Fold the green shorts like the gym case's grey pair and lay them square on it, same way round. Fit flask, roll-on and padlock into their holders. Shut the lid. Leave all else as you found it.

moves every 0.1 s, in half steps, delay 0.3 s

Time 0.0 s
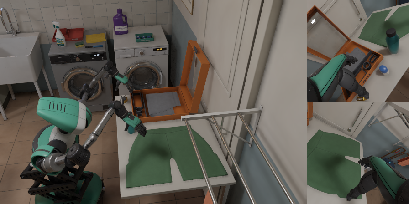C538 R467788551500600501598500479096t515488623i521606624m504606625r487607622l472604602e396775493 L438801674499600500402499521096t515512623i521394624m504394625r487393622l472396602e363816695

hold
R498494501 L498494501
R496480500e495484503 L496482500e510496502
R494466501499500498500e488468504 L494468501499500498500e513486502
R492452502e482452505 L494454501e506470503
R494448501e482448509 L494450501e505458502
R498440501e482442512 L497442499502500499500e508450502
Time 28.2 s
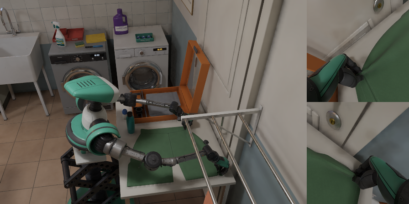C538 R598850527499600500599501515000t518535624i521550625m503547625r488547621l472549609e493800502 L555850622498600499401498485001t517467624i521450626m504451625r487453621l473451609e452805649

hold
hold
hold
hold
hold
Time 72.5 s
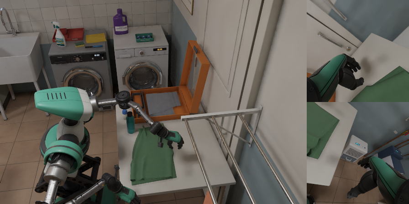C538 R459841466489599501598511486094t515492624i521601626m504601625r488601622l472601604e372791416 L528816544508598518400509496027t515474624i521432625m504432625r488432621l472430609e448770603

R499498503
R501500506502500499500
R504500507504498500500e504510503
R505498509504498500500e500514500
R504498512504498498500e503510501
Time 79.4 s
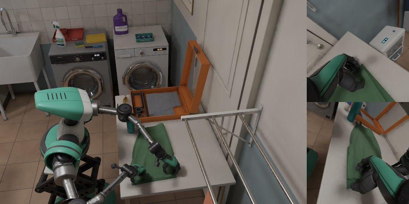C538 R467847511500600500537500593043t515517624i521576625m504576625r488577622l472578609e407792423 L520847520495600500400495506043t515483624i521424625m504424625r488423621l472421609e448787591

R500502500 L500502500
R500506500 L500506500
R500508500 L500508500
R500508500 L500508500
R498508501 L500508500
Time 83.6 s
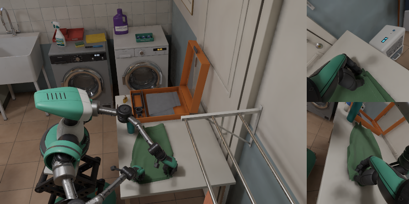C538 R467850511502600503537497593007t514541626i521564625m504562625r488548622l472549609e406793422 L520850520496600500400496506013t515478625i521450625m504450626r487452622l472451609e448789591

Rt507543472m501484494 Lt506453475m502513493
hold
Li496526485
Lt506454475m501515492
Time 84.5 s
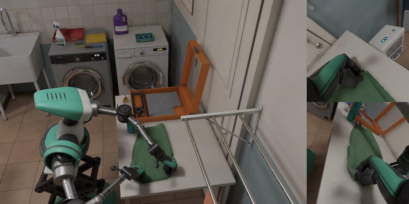C538 R467850511502600503537497593000t514549623i519563625m503563626r487555622l472557609e406793422 L519850520495600500400495506002t515469624i522451625m503452626r487453622l472451609e448789591

R499502498 L502502504
R498492501497498504500 L500490504
R500478504496498505500 L499478507
R501466511 L497464511
R502464512496500502500 L493460513
R501466515495500503500 L494464514499500498500
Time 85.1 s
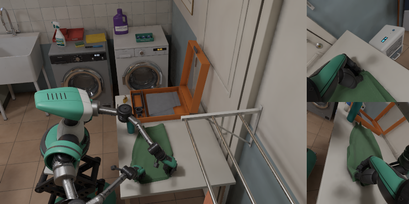C538 R467848511501600502536498593000t514549623i519563625m503562626r487555622l472557609e406793423 L519849520495600500400495506002t515468624i522451625m503451626r487453622l472451609e448789592

R500468518 L494468514501502497500
R501468520496500502500 L494468519501502497500
R499470523496500502500 L493468522
R497470524496500502500 L493470524499502498500e499480532
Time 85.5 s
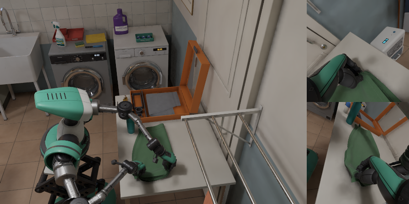C538 R467841513499600499536501593000t514549623i519563625m503562626r487555622l472557609e409792424 L518841523496600500400496506002t515468624i522451625m503451626r487453622l472451609e449785596

R496472527496500502500 L494470526
R496472531496500500500 L493472529499502498500
R496474534496500500500 L495476532499504498500
R495474537496500502500 L497474536
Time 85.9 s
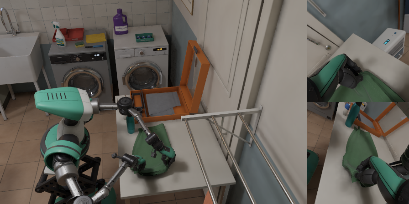C538 R467835518498600497536504593000t514549623i519563625m503562626r487555622l472557609e414791427 L517835527498600500400498508002t515468624i522451625m503451626r487453622l472451609e449782602

R493476538496500502500 L495476537502502499500
R491478539496500502500e535488527 L493478538501502497500
R494484535 L493484533
R495488528498500501500 L496488527
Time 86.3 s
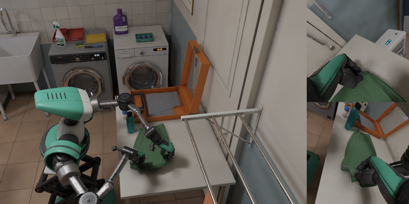C538 R466830525497600493536507593000t514549623i519563625m503562626r487555622l472557609e420791431 L516829534500600500400500510002t515468624i522451625m503451626r487453622l472451609e448779610

R497494515 L499492514
hold
hold
hold
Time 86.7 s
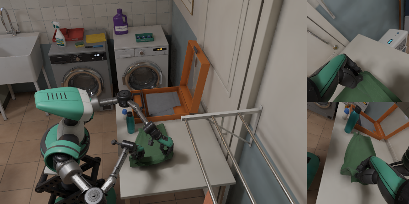C538 R464826532496600492536509593000t514549623i519563625m503562626r487555622l472557609e426789436 L515827541501600500401501510002t515468624i522450625m503451626r487453622l472451609e446778618

hold
hold
R498490508498500501500 L498490508e496488509
R496478518 L496480518
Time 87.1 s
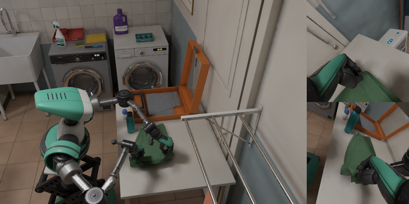C538 R464826532496600492536509593000t514549623i519563625m503562626r487555622l472557609e427789436 L515826541501600500401501511002t515468624i522450625m503451626r487453622l472451609e446778618

R493468529496500500500 L495470530500502500500
R492468536 L495468537
R493468538496500502500 L494466540
R492472536495500503500 L496470539
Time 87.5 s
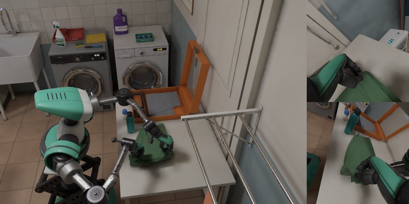C538 R464824534496599491536510593000t514549623i519563625m503562626r487555622l472557609e428788438 L514824543501600500401501511002t515468624i522450625m503451626r487453622l472451609e446776620

R492476536 L495476537
R492480536496502500500 L493482538
R492486536494502501500 L493486538
R492492536 L495490537501500502500
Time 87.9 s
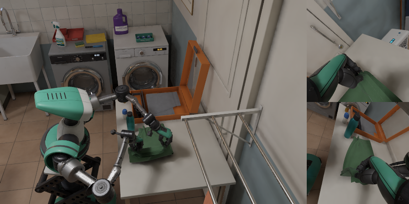C538 R462818541495599487536514592000t514549623i519563625m503562626r487555622l472557609e435785445 L513817551501600500401501511002t516468624i522450625m503451626r487453622l472451609e443774626

R492498536496500502500 L495496537
R492502536496500502500 L494502535e485496526
R492506536496500502500 L492506536500498500500
R492508536496500502500 L493508538500496500500
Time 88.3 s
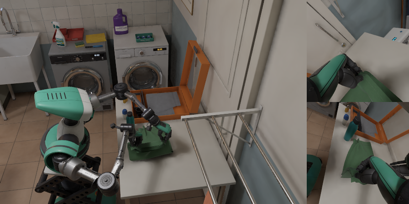C538 R461815549494599484536517592000t514549623i519563625m503562626r487555622l472557609e440783453 L512815559500600500401500512002t516468624i522450625m503451626r487453622l472451609e440774633

R491514534496500502500 L494514535
R493518533496500500500 L494518535500498500500
R493524533496500502500 L494522535
R491528534496500502500 L494526535502498499500
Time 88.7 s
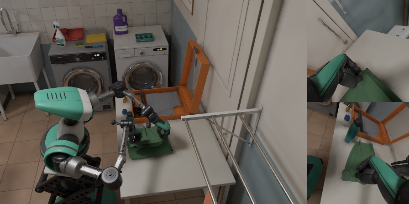C538 R459817556492598481536520591000t514549623i519563625m503562626r487555622l472557609e443782460 L511817567500600500400500510002t515468624i522450625m503451626r487453622l472451609e437774638

R491532534496500502500e511502533 L493530533502498499500
R492536532496500502500 L493536533500496500500e483510523
R492542532496500502500 L494542535
R492544532496500500500 L495542532500498500500
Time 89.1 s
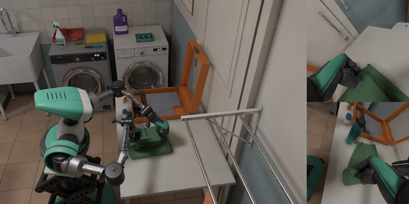C538 R458822563491597478536524590000t514549623i519563625m503562626r487555622l472557609e446783468 L509822574500600500400500509002t515468624i522450625m503451626r487453622l472451609e433776644

R492540527 L493540529
R495532521498498501500 L495530521500498500500
R497518511 L497516511
hold
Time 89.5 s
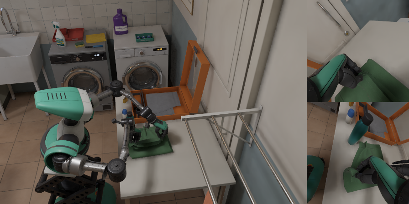C538 R457830570490596475536527589000t514549623i519563625m503562626r487555622l472557609e448785475 L508831581500600500400500507002t515468624i522450625m503451626r487453622l472451609e429779649

hold
hold
hold
R498504505 L500504504498500501500
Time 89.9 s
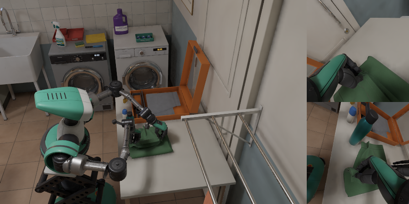C538 R456834572490596474535527590000t514549623i519563625m503562626r487555622l472557609e448787478 L507834583500600500400500506002t515468624i522450625m503451626r487453622l472451609e428781650

R498510508498500501500 L498510510496500500500
R496516514 L497516515494500501500
R496518518 L496518518493500499500
R495518521498502501500 L495518521493500499500
R495518521 L496518522491500500500
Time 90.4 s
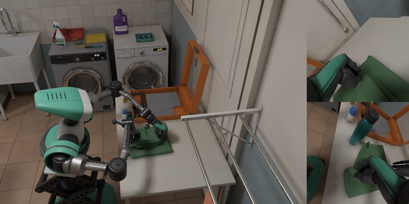C538 R456835573490596474535528590000t514549623i519563625m503562626r487555622l472557609e448787479 L507835583500600499400500506002t515468624i522450625m503451626r487453622l472451609e427782651

R495518521 L497518524491500500500
R495516521 L496516522491500500500
R496514522498500501500 L494514523491500500500
R495514525 L495514525489500501500
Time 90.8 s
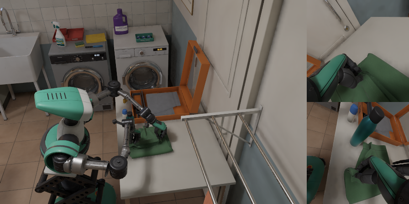C538 R455839577489596473536529589000t514549623i519563625m503562626r487555622l472557609e449789483 L506839587500600493400500506002t515468624i522450625m503451626r487453622l472451609e423784655

R495512525 L496512527489500501500
R495512525498500501500 L496512527489500501500
R495510521 L496510522491500500500
R497508515 L498506517493500499500
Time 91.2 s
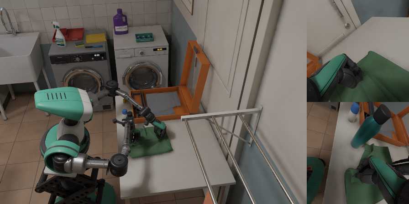C538 R455842581489595472535530589000t514549623i519563625m503562626r487555622l472557609e449790488 L506842592499599486400500507002t515468624i522450625m503451626r487453622l472451609e418785658

R498502510 L498502510
R499500503
hold
hold
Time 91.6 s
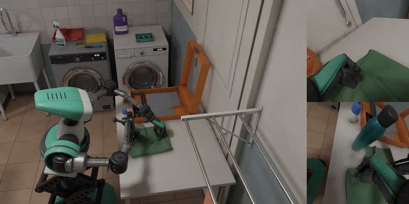C538 R454844586488595471535531588000t514549623i519563625m503562626r487555622l472557609e448791493 L505844596499598480400500507002t515467624i522450625m503451626r487453622l472451609e414786661

hold
L500500500
R499500503t507536477i501477490m501486494r500501500l500501500 Lt505458478i496524487m502513492r500498500l500499500
Rt504515491i502487495m501493496r500505500l500505500 L499502503t502474490i498509495m501502496r500492500l499494500
R500500504t501489500i502498499m501501499r500509500l500508500 L498502505t500496499i499490501m501489499r500487500l499485501
R498500505t501480501i501503500m500504500r500510500l500508500 L498502505t499504501i500488500m500486499r500486500l501488500
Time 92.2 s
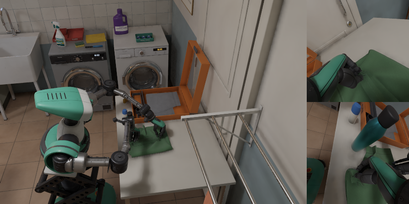C538 R454844586488595471535531588000t514549623i519563625m503562626r487555622l472557609e448791493 L505844597499598479400500507002t515467624i522450625m503451626r487453622l472451609e414786661

R498502505t500479501i500505501m500505501l500507500 L500500504t499507501i500487499m500487499l501491500
R500502504t500486501r500503500 L498500505t499507501r500494500l501494499
R500500504t500496500i500501500m500501500 L498500505i500497499m500498500
R498500505 L498500505t500501500i500501500m500501500l500498500
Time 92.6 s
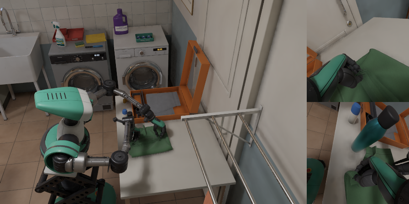C538 R454844587488595471535531588008t515539623i521562625m504563625r487563621l472564609e448791494 L505845597499598479400500507010t516466624i521441626m504441625r487441622l471438610e413786661

R500500504 Lt500499500
hold
hold
hold
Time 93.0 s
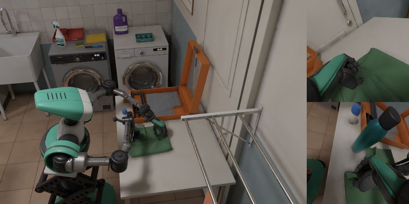C538 R454845588488595471535531588024t515527624i521566625m504566625r487566621l472568609e448791495 L504845599499598479400500507023t515472625i521434625m504434625r487435622l472433609e413786662

hold
L500500500
R500498500t500498500i500502500m500502500r500502500l500502500 Lt500502500i500498500m500498500r500498500l500498500e502492499
R501484497502504499500t500493500i500508500m500508500r500508500l500508500 L501484497503502501500t500507500i500492500m500493500r500492500l500492500
R502464492505510497500t500492500i500508500m500508500r500508500e504480486 L503464496504504500500t500509500i500491500m500491500r500491500l500491500
R506450486508518494500e506472477 L505450493509508500500
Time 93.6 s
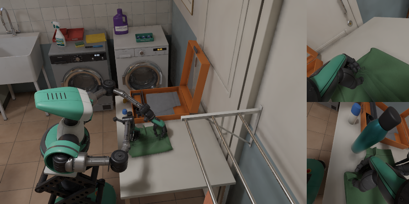C538 R454845588488595471535531588023t515527624i521566625m504566625r487566621l472568609e448792496 L504845599499598479400500507022t515471625i521435625m504435625r487435622l472433609e413786662

R507448483508522494500e505474470 L507448492512512501500
R510460481507526496500e502482474 L509460491509514500500
R511480483504530498500 L507480492504516500500
R513490482501532497500 L506490494504516500500
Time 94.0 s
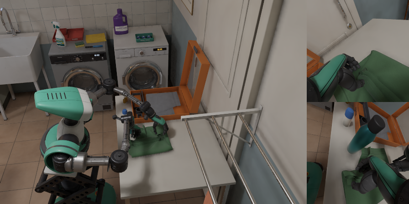C538 R455837587489596476544526586039t515520624i521574625m504574625r487574621l472576609e449788493 L505837598498599484401500511039t515480625i521426625m504426625r487426622l472424609e414784661

R511494483501530497500 L506494494504516500500
R512494480501530497500 L508492494503516501500
R512494480501530497500 L508494494503516501500
R510494481499530498500 L505494493503516501500
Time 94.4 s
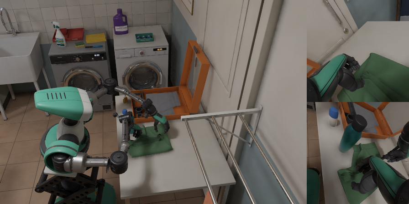C538 R457833583486597481562523575040t515519624i521574625m504574625r487575621l472576609e449785488 L507833597496599489402499522040t515481625i521426625m504425625r487425622l472423609e416782660

R513494482499530498500 L503496494504516500500
R513494482500530496500 L503494494504516500500
R512496480500530496500e501488493 L506494494503516501500
R512496480501530497500 L505494493502516499500
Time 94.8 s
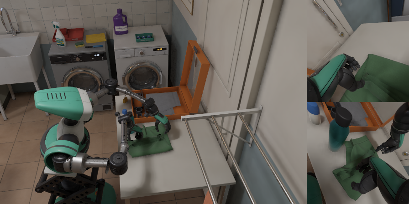C538 R459832579484598485577522560040t515519624i521574625m504574625r487575621l472576609e449785486 L508832595494599491406498533040t515481625i521426625m504425625r487425622l472423609e419782658

R514496479501532497500 L505496493504516498500
R512496480501532497500 L503496494504516500500
R512496480499530498500 L504498495503516501500
R514496479499530498500 L503498494503518501500
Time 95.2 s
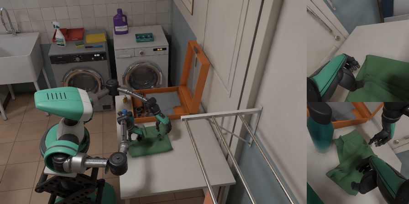C538 R462831575483598489589519542040t515519624i521574625m504574625r487575621l472576609e449783484 L509831594494600494410497544040t515481625i521426625m504425625r487425622l472423609e421782657

R515496478501530497500 L503498494503516501500
R515498478501530497500 L503496494504516500500
R514498479501530497500 L503496494504516500500
R514498479501530497500 L503498494504516500500
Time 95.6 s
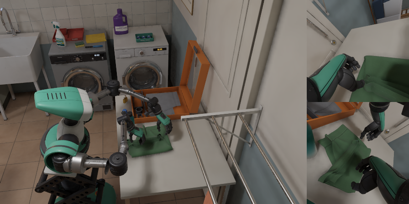C538 R465831571483598493596518520040t515519624i521574625m504574625r487575621l472576609e449783483 L510831593493600498416495555040t515481625i521426625m504425625r487425622l472423609e423782655

R514498479501530497500e501492497 L503498496503516501500e510494490
R515498476499530498500 L502498495503516501500
R515498476499530498500 L502498495503516501500
R515498478501530497500 L502498495504516500500
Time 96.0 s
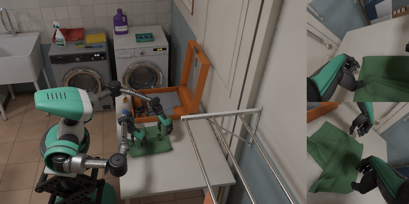C538 R468830567484599498599516499040t515519624i521574625m504574625r487575621l472576609e449783482 L511830592492600501423493564040t515481625i521426625m504425625r487425622l472423609e425782653

R517498477500532496500 L502498495504516500500
R516498475500532496500e499488498 L502498495503518501500
R516498475501530497500e499476498 L500498496503516501500
R517498477501530497500e499478498 L500498496504516500500
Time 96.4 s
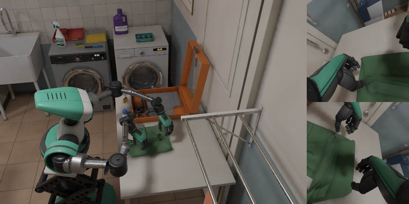C538 R472830562486599502596514477040t515519624i521574625m504574625r487575621l472576609e449782481 L511830591492600505431491572040t515481625i521426625m504425625r487425622l472423609e427782651

R517500477499530498500e500482500 L500500496504516500500
R516498480499526498500e500480500 L500500496503514501500
R511500483499520498500e499482498 L500500496503510501500
R506498490502512499500e499488498 L499498498502506499500
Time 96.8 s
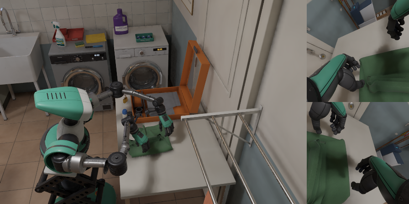C538 R475830557489599505589512456040t515519624i521574625m504574625r487575621l472576609e449779481 L511830590493599508441489580040t515481625i521426625m504425625r487425622l472423609e429782648

hold
R500498500500500500500 L498500501
hold
hold
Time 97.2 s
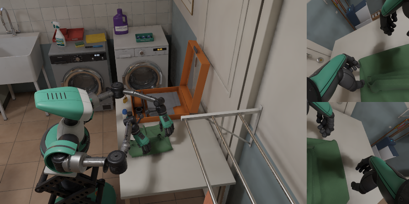C538 R478830554490599507583512445040t515519624i521574625m504574625r487575621l472576609e449776481 L511830590493599510446488583040t515481625i521426625m504425625r487425622l472423609e431782647

B499503496
B498510489
R498500501 B495518479
B493527470
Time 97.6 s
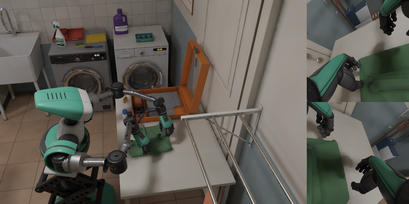C538 R478830554490599507583512446040t515519624i521574625m504574625r487575621l472576609e449775481 L511830590493599510446488583040t515481625i521426625m504425625r487425622l472423609e431782647

B492535461
B491541453
B490546447
B489550443
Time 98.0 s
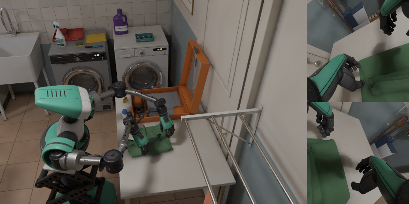C538 R476830554491599507579512440040t515519624i521574625m504574625r487575621l472576609e443776482 L512830587494599511452488587040t515481625i521426625m504425625r487425622l472423609e434782650

B489553439
B489555438
B489555438
B489553439
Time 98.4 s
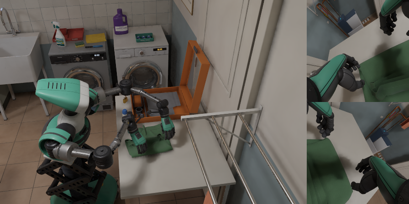C538 R472830556492599509569512429040t515519624i521574625m504574625r487575621l472576609e430776490 L513830583496599511466488593040t515481625i521426625m504425625r487425622l472423609e446782656

B489550442
B490546447
B491541454
B492534461
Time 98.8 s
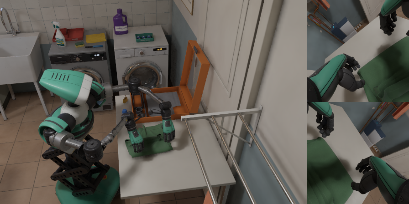C538 R469830558494599510555512417040t515519624i521574625m504574625r487575621l472576609e415776500 L514830578498599512483488598040t515481625i521426625m504425625r487425622l472423609e460782661

B494526469
B496518478
B497510488
hold
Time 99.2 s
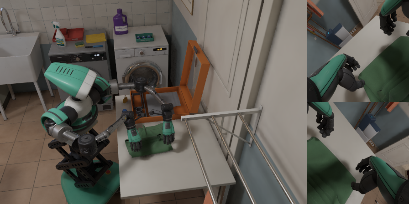C538 R467830561495599510544512411040t515519624i521574625m504574625r487575621l472576609e405776511 L514830574499599512496488599040t515481625i521426625m504425625r487425622l472423609e472782664

hold
hold
hold
hold
